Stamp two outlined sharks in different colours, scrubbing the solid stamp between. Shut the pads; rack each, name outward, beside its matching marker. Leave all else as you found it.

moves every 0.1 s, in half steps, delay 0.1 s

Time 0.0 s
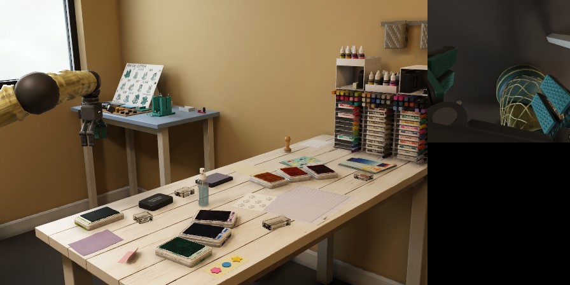C514 R381602691501600501486501401112e376539570

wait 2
R502500500500502498500
R506500499502504499500
R511498498505506497500
R515498497507508496500
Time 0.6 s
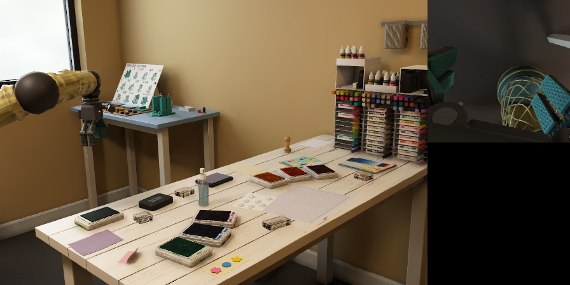C514 R382602691501600502484502401112e376539570

R517498498508512494500e504506483
R519498498510514492500e507510479
R523498497512516493500e506506475
R526494496515518491500e505502470
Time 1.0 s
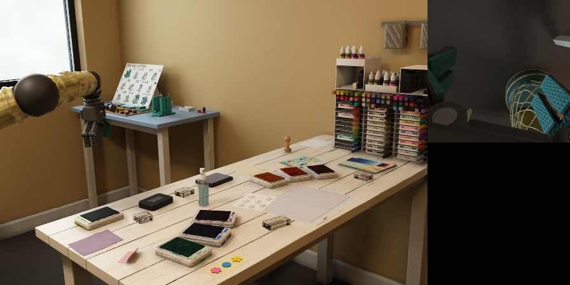C514 R387601690507599509474511404112e377540565

R530494495517522490500e506506466
R534492496519522490500e505506462
R536490494521524491500e506506460
R536486494523526491500e507510456
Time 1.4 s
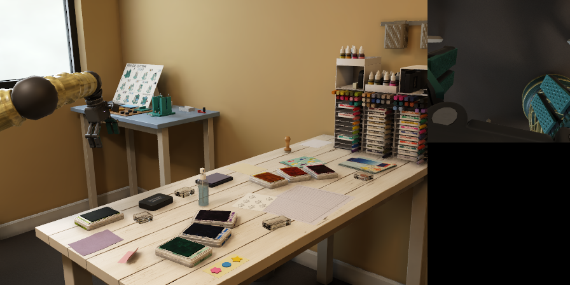C514 R393600690515597519462524411112e378541559

R537484493527526490500
R539482491529526491500
R540476489533528492500e503510445
R538474489534528494500e504516441
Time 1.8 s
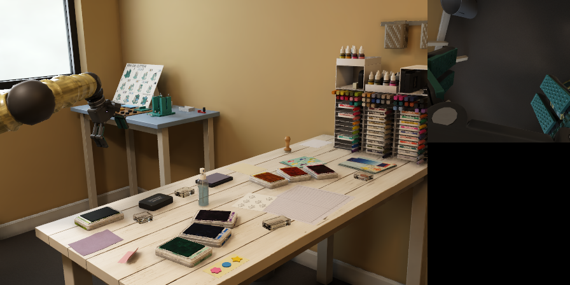C514 R401596688527590534447543427112e379542549

R536470488536526494500
R534464488540524495500
R531458489545522494500
R529448493547518493500e495512435
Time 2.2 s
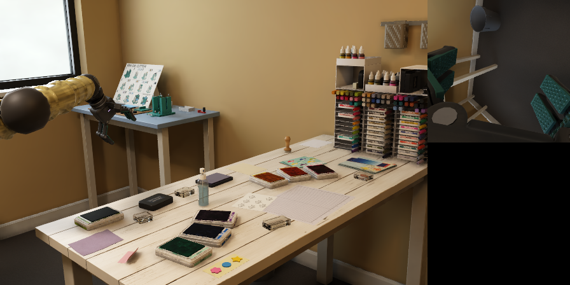C514 R410588685539574554437565458112e380546534

R520434501550512490500e491502442
R509422513549500485500e491500451
R501424521546488480500e493502461
R492434525541478475500e495506468
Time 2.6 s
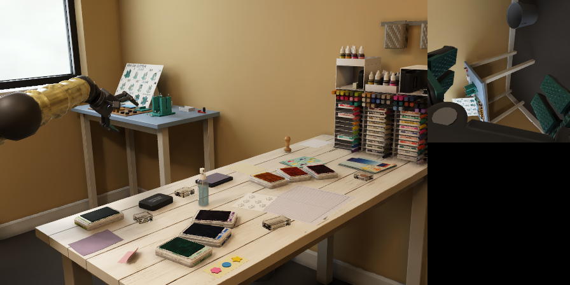C514 R412574686546551573441579482112e379546525

R485446521535474476500e497512468
R479452511532470479500e496512466
R477452503531470483500e494508466
R471450493528468488500e492502467
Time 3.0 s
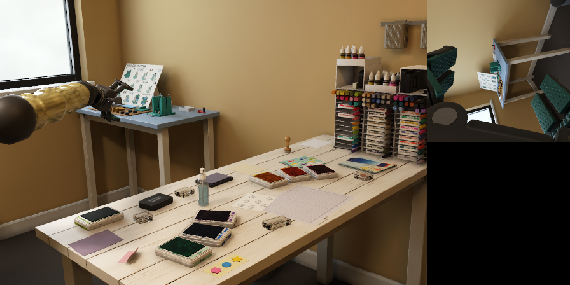C514 R409563690536524590457590494112e377547519

R464450487525466492500e490498467
R460456480522464495500e488496464
R455466473515462496500
R451476465509460496500
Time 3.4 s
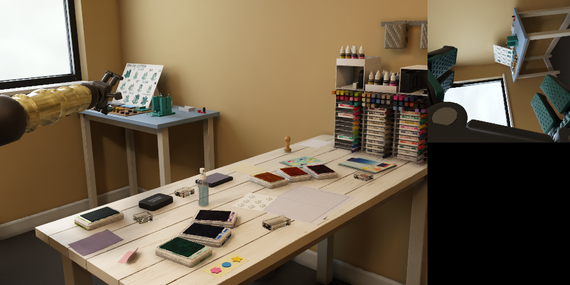C514 R399552685510505599463593499112e374546509

R448486459503458497500e484492463
R445498454499458498500e485492468
R445512447492458498500e485492470
R445520439486460497500e483492467
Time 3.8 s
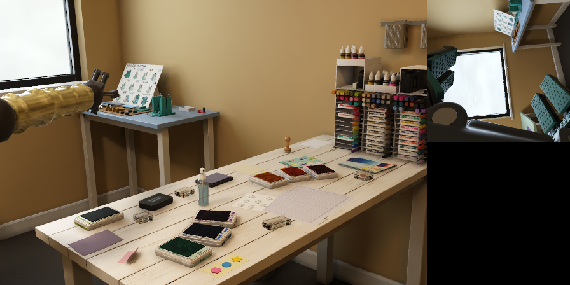C514 R387552675481506598466593487112e371544501

R447532429476462496500e480488464
R449544422468464494500e480488464
R458552420465470493500e479488466
R467556418461476491500e477488466
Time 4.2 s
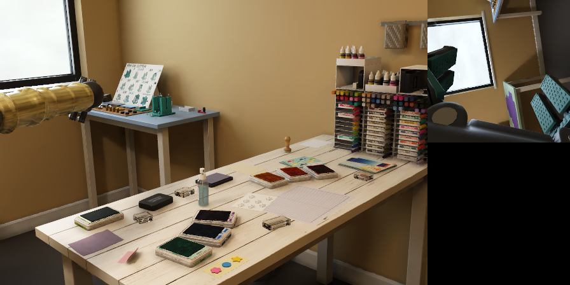C514 R377561659459527587476589461112e367542493

R477558416459482490500e477490466
R485558416457488490500e478490470
R496558415455492489500e478488470
R503556412454496487500e479488474
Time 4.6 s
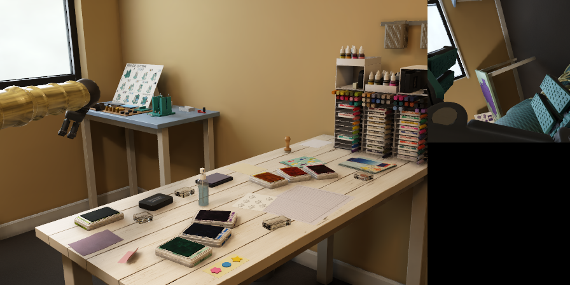C514 R374572642454551573485577438112e363541487

R511554412454500487500e479488474
R517550412454504487500e481490477
R523544413454506485500e481490477
R525536415458508486500e480490479
